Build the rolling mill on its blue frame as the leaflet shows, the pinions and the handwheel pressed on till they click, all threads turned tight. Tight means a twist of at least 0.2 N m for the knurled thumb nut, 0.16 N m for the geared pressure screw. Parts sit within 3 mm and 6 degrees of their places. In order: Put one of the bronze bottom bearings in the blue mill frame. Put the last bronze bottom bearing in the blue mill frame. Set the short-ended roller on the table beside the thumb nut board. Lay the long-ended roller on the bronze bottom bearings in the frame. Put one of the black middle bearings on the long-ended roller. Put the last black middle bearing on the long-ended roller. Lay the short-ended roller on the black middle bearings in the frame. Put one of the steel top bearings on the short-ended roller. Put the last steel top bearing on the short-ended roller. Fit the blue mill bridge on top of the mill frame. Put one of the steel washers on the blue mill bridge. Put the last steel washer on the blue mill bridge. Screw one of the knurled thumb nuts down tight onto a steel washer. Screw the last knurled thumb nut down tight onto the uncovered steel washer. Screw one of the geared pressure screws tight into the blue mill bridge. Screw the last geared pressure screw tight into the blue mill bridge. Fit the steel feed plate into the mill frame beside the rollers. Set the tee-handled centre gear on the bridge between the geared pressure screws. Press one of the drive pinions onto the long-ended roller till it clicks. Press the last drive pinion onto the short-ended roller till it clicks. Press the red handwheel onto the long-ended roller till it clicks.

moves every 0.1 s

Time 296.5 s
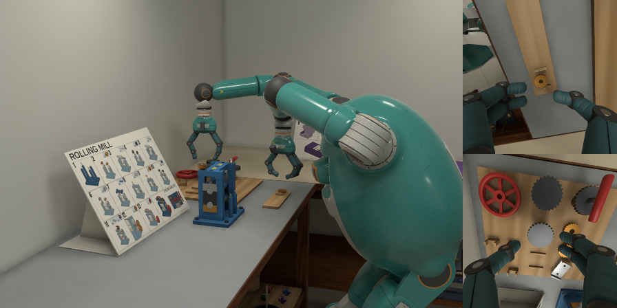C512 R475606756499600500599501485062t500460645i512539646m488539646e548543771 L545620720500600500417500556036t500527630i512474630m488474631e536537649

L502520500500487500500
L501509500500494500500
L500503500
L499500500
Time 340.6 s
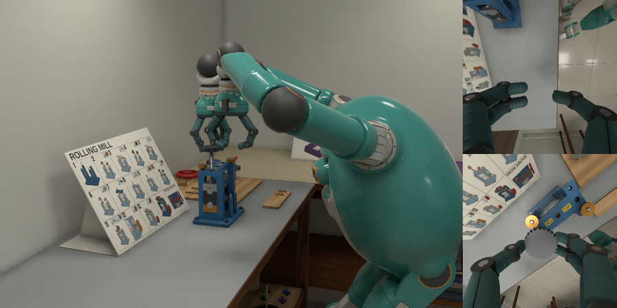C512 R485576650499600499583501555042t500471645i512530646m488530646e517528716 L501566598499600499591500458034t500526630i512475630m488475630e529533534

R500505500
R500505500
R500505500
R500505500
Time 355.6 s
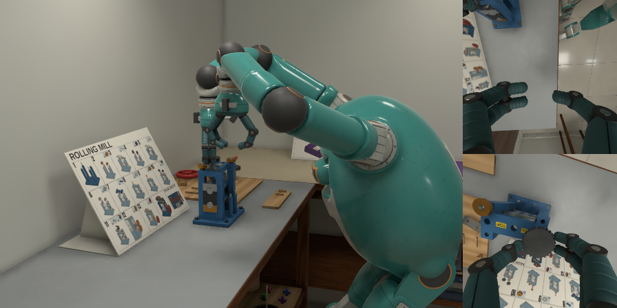C512 R484583650500600500498500400048t500465646i512530647m488530646e523516713 L501566598499600499591500458034t500526630i512475630m488475630e529533534

R500499499499479500500m500504500e499502502
R501500500500454500500
R500500500500443500500t500501500
R500500500500442499500
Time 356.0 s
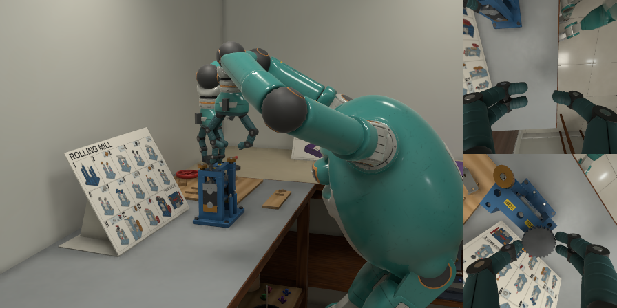C512 R484583650499600500561500421051t500465645i512532647m488533646e521519714 L501566598499600499591500458034t500526630i512475630m488475630e529533534

R500500500500442499500
R500500500500442500500i500502500e495510503
R500500500500442500500
R500500500500442499500
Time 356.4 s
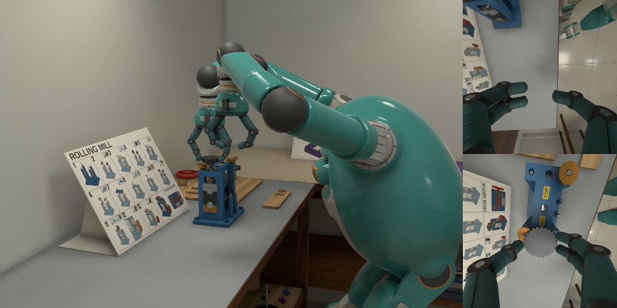C512 R484583650499600500600501497051t500465645i512534647m488533646e519524716 L501566598499600499591500458034t500526630i512475630m488475630e529533534

R500501500500441499500m500501500
R500501500500441500500e497508503
R500500500500442500500
R500499500500442500500
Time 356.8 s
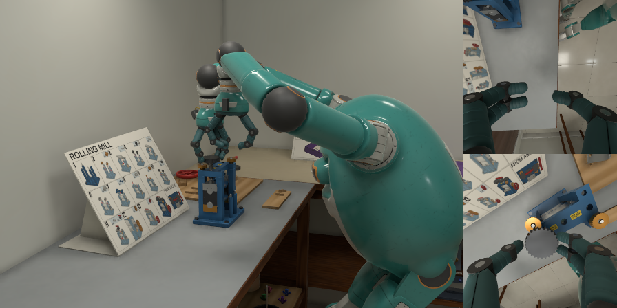C512 R484583650499600500565501576052t500465645i512534647m488534646e517528717 L501566598499600499591500458034t500526630i512475630m488475630e529533534

R500501500500441499500
R500500500500442499500
R500500500500442499500e497508500
R500500500499442500500
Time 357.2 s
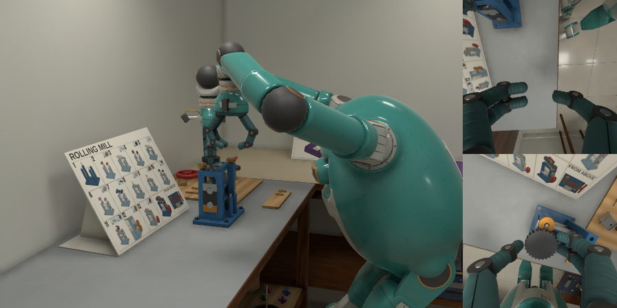C512 R484583650499600500483500599052t500465645i512534647m488534646e515533717 L501566598499600499591500458034t500526630i512475630m488475630e529533533

R500500500499442500500
R500500500500441500500
R500500500500441499500e498506499
R500500500500442499500
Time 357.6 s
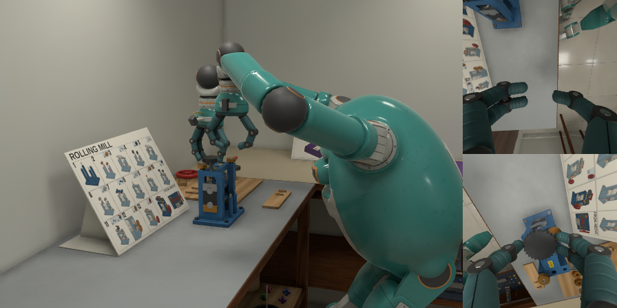C512 R484583650500600500413500549052t500465645i512534647m488534646e514537717 L501566598499600499591500458034t500526630i512475630m488475630e529533534

R500500500500442500500
R500500500500441500500
R500500500500442500500
R500500500500442499500i500496500m500496500e499503499
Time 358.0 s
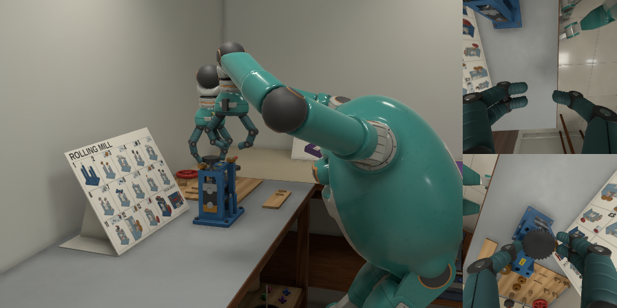C512 R485583650499600500407499463053t500465645i512534647m488534646e513540717 L501566598499600499591500458034t500526630i512475630m488475630e529533534

R500501500500441499500i500495500
R499500500500446500500i500495500m500496500
R499501500500466500500i500499500m500500501
Rt500508499i500496499m500496500
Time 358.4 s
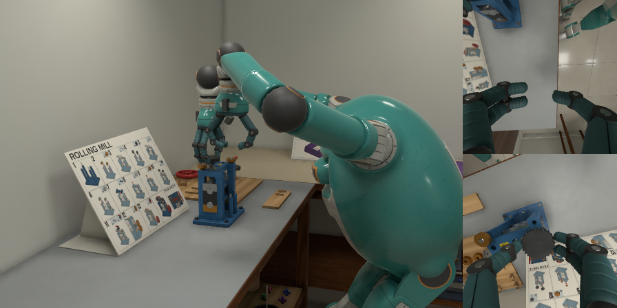C512 R484583650499600500447500415049t500464645i512530647m488531647e512542717 L501566598499600499591500458034t500526630i512475630m488475630e529533533

Rt500517496i500489497m500489498
R500500499500500500500t500527492i500482495m500482495
hold
R499499499500504500500t500525493i500483496m500484496
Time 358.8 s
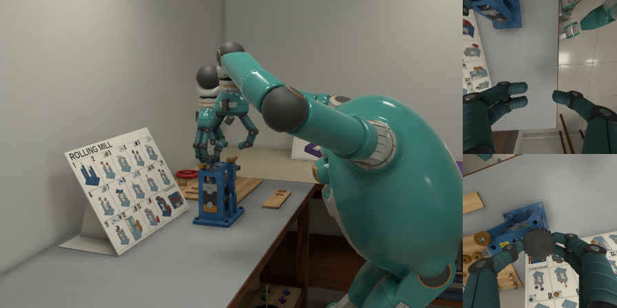C512 R485584650500600500447500415043t500467645i512527646m488527646e512542717 L501566598499600499591500458034t500526630i512475630m488475630e529533534

R499499499500525500500t500523493i500485496m500486496
R500499498500548501500t500522494i500486497m500487497
R500500498500558501500t500521495i500487497m500488497
R500500498500559501500t500520495
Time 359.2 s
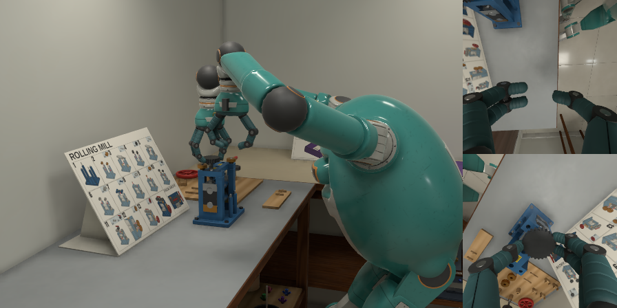C512 R484584650499600500405500468043t500467645i512527646m488527646e513541717 L501566598499600499591500458034t500526630i512475630m488475630e529533534

R500500498500560500500i500488497m500488497e502491501
R500500498500560501500t500519495m500489497
R500500497500560501500
R500500497499560501500t500518496i500488497
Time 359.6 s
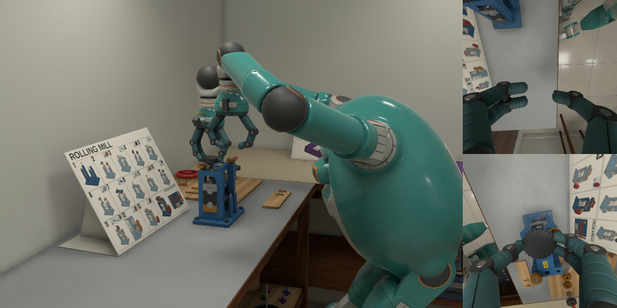C512 R485584650500600501416499554043t500468645i512528646m488528646e514538717 L501566598499600499591500458034t500526630i512475630m488475630e529533534

R499500497499560501500t500517496
R499500497500560501500e504488499
R499500497500560501500
R499500498500560501500
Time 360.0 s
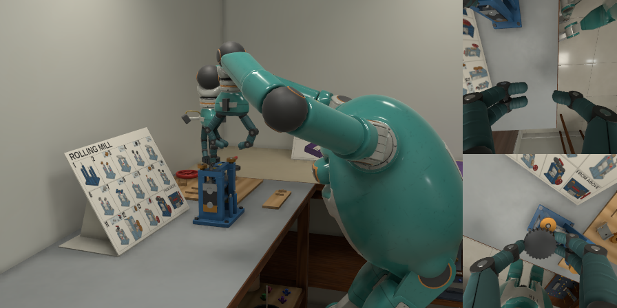C512 R485584650499600500489500599043t500469645i512529646m488529646e515534717 L501566598499600499591500458034t500526630i512475630m488475630e529533534

R498500498500560500500t500514497
R498500498500560500500
R499500498500560501500t500513497
R499500498500560501500e505488499
